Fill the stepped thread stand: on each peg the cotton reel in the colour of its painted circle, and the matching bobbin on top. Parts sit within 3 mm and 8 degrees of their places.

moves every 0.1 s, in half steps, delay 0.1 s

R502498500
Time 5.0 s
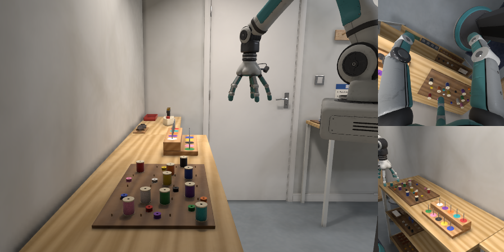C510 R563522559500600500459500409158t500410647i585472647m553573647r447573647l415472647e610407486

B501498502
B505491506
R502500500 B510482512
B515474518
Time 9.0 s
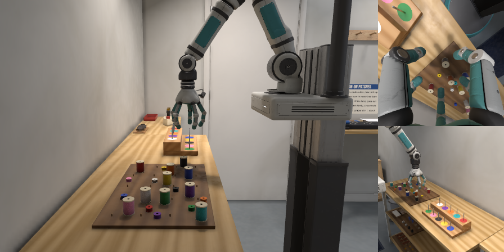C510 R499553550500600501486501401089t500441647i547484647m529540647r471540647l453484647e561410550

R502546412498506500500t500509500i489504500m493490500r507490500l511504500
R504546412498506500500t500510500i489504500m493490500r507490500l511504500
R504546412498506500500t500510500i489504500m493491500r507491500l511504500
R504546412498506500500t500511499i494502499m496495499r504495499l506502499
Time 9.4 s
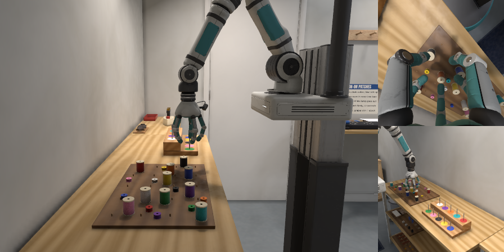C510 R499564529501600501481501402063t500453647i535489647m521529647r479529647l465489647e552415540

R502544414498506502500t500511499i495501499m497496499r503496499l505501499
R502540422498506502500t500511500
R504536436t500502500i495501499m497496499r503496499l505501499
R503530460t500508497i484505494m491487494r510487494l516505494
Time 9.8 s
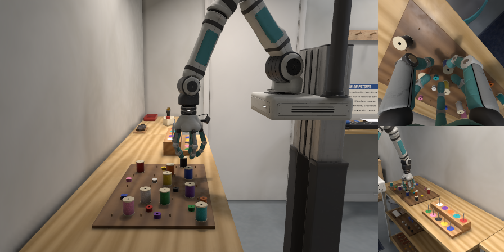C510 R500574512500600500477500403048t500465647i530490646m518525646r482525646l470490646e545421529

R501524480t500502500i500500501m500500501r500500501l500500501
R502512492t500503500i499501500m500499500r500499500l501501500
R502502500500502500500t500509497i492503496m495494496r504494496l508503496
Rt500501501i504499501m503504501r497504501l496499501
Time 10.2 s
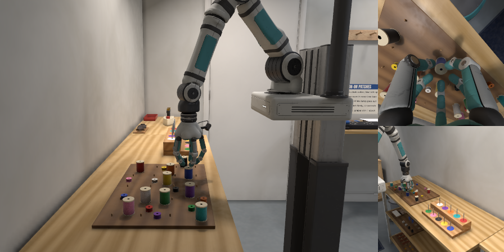C510 R500577508500600500476500403037t500470645i523493645m514520644r486520644l477493645e543424527

Ri506498502l494498502
hold
hold
hold
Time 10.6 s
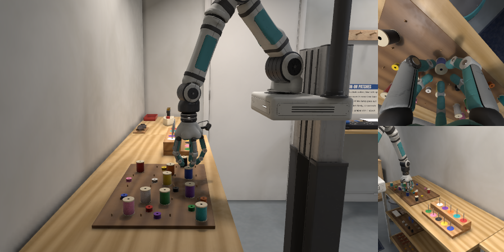C510 R500577509500600500476500403045t500469647i529491646m518525646r482525646l471491646e543424527

R502496502
hold
hold
hold
R502516502t500504499i497501500m498498500r502498500l503501500
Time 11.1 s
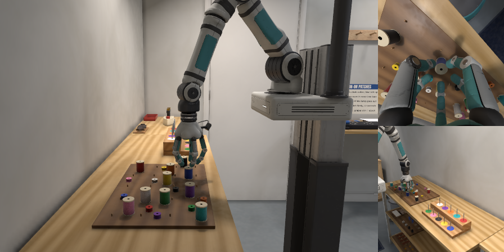C510 R500577509500600500476500403046t500469647i529491646m518525646r482525646l471491646e543424527

R504534502t500506499i496501500m498497500r502497500l504501500
R502532502t500505500i496501500m498496500r503496500l504501500
R502520502t500504500i496501500m498496500r502496500l504501500
Rt500504500i496501500m497496500r503496500l504501500
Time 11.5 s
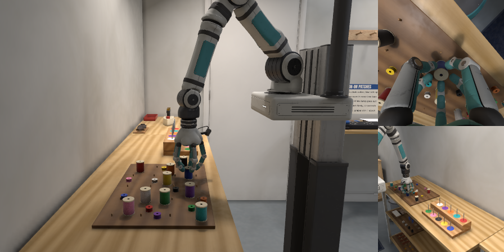C510 R500583509500600500476500403036t500475646i525492646m516521646r485521646l475492646e539428525

R502500502t500505500i496502500r503496500l504502500
Rt500504500i495502500m497496500r503496500l505502500
R502496502t500504500i495502500m497496500r503496500l505502500
R502480502t500499500i495501500m500501500r500500499l502501500
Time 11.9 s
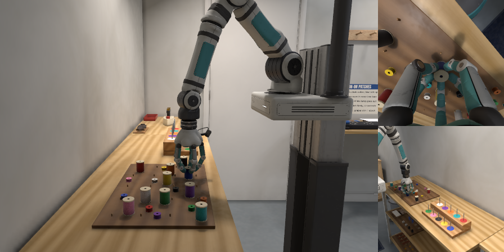C510 R500583509500600500476500403028t500479647i521493647m514518647r487518647l479493647e539428525

R502460506t500503499i496501498m497497498r503496498l504501498
R502436518t500507497i491503495m494492495r506491495l510503495
R503422534t500511494i486504491m491487492r510487492l515505491
R504428562i485504491m491487492r510487492l515505491
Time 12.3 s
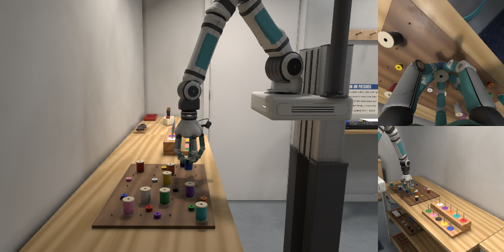C510 R500571512500600500476500403026t500480646i519494646m513517646r487517646l480493647e547419531

R502442586i486504492
R503462600r509487492l514505493
R503480608500502500500
R503490610m490489493
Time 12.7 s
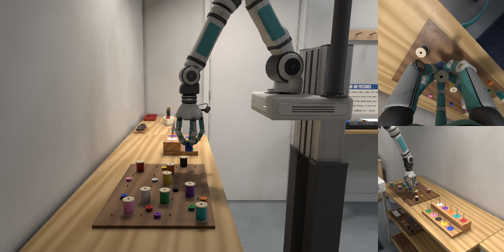C510 R500562533500600499475499403025t500481646i519494646m513517646r488517646l480493646e554413543

R503496610
R505498610502502500500
R505498612
R503498612
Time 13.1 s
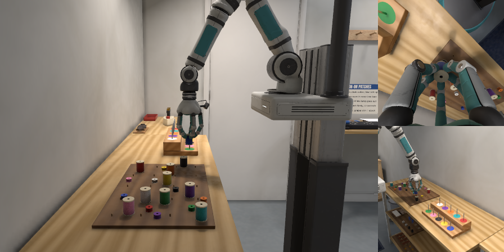C510 R500561558500600499474499403025t500481646i519494646m513517646r488517646l480493646e554413554

R503500612502502500500
R503500612
R503498610502502500500
R503498610
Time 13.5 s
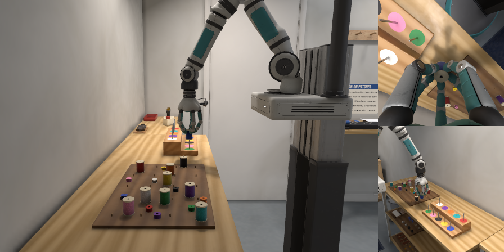C510 R500561582500600499473499404025t500481646i519494646m513517646r488517646l480493646e554414564

R503498612502502500500
R503500612
R503498610
R503498608502502500500
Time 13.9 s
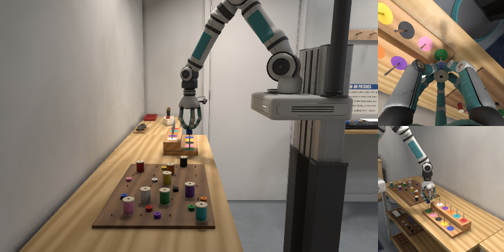C510 R500561607500600499472500404025t500481646i519494646m513517646r488517646l480493646e553418576

R503498608i487503493r510487491l513506492
R503498610500502500500
R505498608500502500500
R505498608502502500500
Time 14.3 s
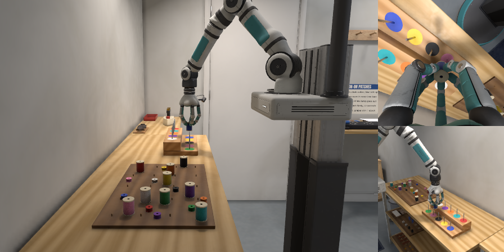C510 R500561631500600499470499405025t500481646i519494646m513517646r488517646l480494646e553423587

R503498608
R503498608
R505496606502502500500
R504498594
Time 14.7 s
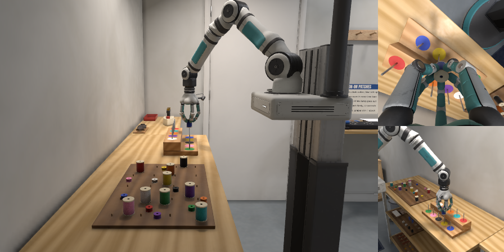C510 R501561656501600499469500405025t500481646i519494646m513517646r488517646l480494646e552432599

R504500578
R503506554
R501510530
R502508512
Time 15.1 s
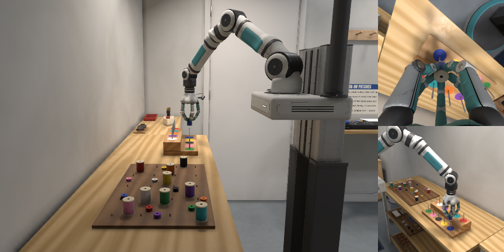C510 R501563669501600500469500405025t500481646i519494646m513517646r488517646l480494646e551439606

R502500500
hold
hold
hold
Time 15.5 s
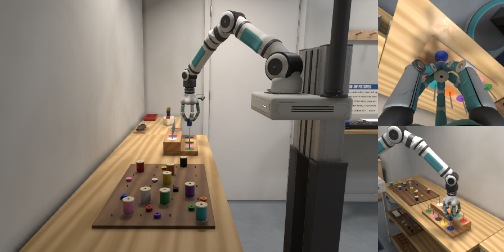C510 R501563670501600500469500405025t500481646i519494646m513517646r488517646l480494646e551439606

Rt500509496i487503494m489489492r509486491l512506494
R502498496
R502498494
hold
hold
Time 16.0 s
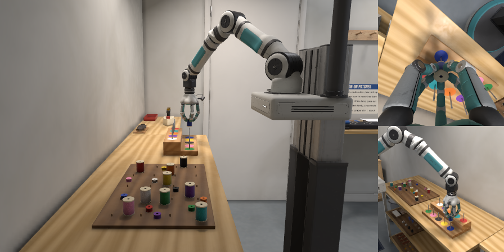C510 R500563669501600500469500405025t500480646i519494646m513517646r488517646l480493646e551439606

hold
R504502498
R506508500
R504512500
R502516498
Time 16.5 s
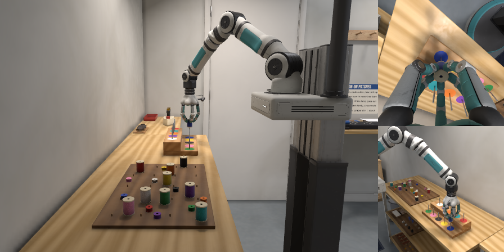C510 R501565669501600500469500405025t500480646i519494646m513517646r488517646l480493646e551440606

R502524496
R502534498
R502538498
R502538498
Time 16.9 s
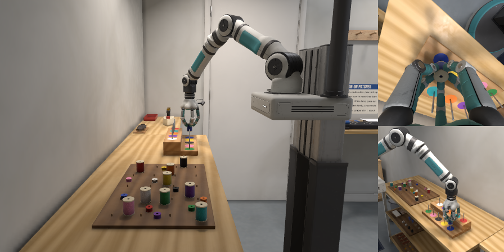C510 R501573669501600500469500405025t500480646i519494646m513517646r488517646l480493646e549444609

R502532498500500502500
R502524498
R504516498
R502508498
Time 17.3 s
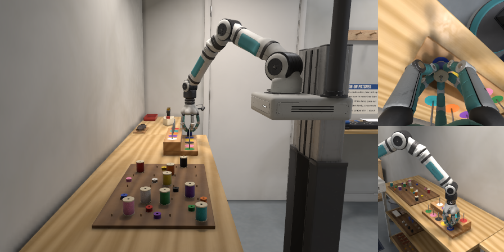C510 R501579669500600500469500405025t500480646i519494646m513517646r488517646l480493646e548448610

R502502498
R502500498
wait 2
Rt500508497i491502496m492492495r508490494l510505495
Rt500503499i497501499m497497499r503496498l503502499
Rt500499500i501500500m500501500r499500500l499500500
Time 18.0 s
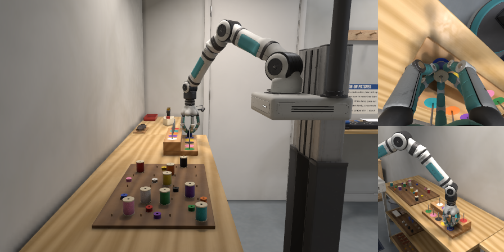C510 R501580669500600500469500405026t500480646i519494646m513517646r488517646l480493646e548448611

hold
Rt500499499m500500499r500500499
Rt500499499i501499499m500500499r500500499l499500499
Rt500497500i503499500m502502500r499502500l497499500
Rt500493500i508497500m504506500r496506500l493498500
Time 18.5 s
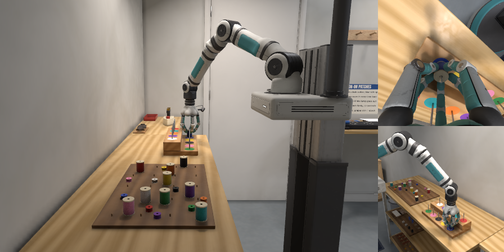C510 R501580669500600500469500405030t500478646i521493646m514519646r486518646l478493646e548448611

Rt500492500i508497500m505507500r495507500l492498500
Rt500494500i506498500m503505500r497505500l495498500
hold
hold
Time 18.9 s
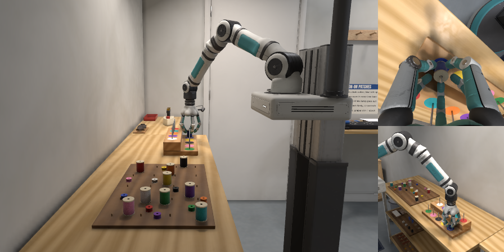C510 R501580669500600500469500405045t500470646i529491646m518525646r482525646l471490646e548448611

R502494498
R502478498
R502460496
R500436486
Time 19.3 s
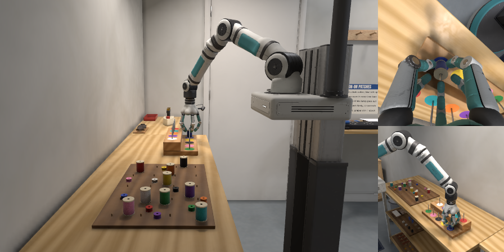C510 R501575669500600500469500405045t500470646i529491646m518525646r482525646l471490646e549445609

R497422470
R495428444
R492446418
R490466402
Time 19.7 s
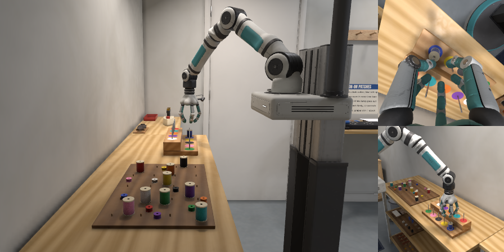C510 R499561657500600500469500405045t500470646i529491646m518525646r482525646l471490646e552432599

R489484396
R489498392
R489504392
R489506394
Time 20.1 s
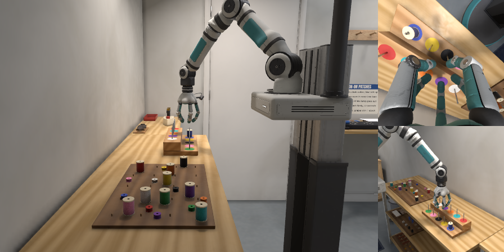C510 R497560634500600500469500405045t500470646i529491646m518525646r482525646l471490646e551424588

R489506396
R489506394
R489506394
R489506396
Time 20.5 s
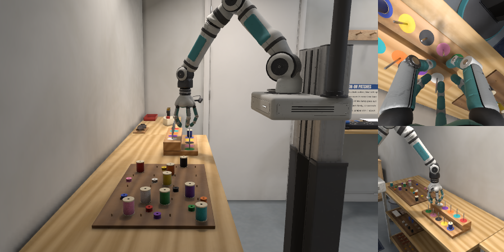C510 R494562610500600501469500405045t500470646i529491646m518525646r482525646l471490646e550420577

R491508396
R489508394
R489506394
R489506396
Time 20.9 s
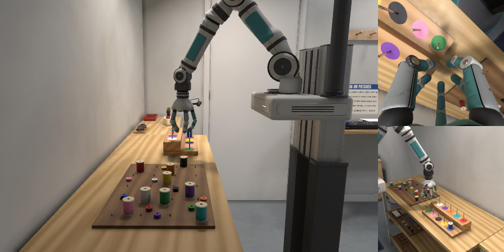C510 R492564586500600501469501405045t500470646i529491646m518525646r482525646l471490646e548418567

R489508396
R487508396
R489506396
R489506396
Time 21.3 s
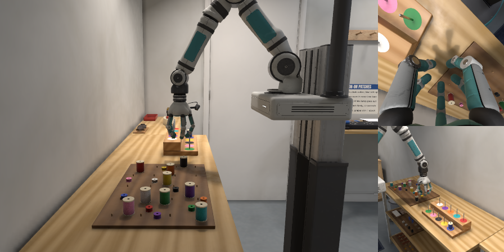C510 R489565563500600501469501405045t500470646i529491646m518525646r482525646l471490646e546418556

R489508398
R489508398
R489506396
R487506396
